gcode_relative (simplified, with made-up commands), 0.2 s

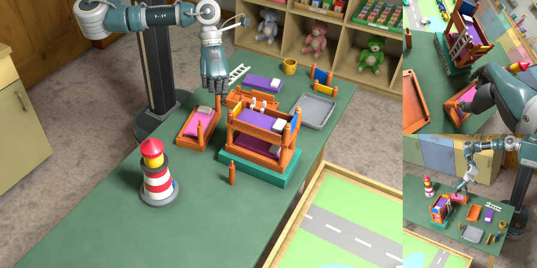R 511 -377 130, -2 2 -100, 70 -71 -3, 37, tips 15 11 124, 15 83 126, 7 44 74, -10 41 66, -22 39 59. Base. Camera 999 -1113 832, -43 56 -70, 81 58 -3

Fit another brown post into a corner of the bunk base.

G91 G1 X3.7 Y-1.6 Z12.3 A-0.2 B-0.6 C0.0 S38.7
M100 (thumb) 1.1 -0.5 0.1
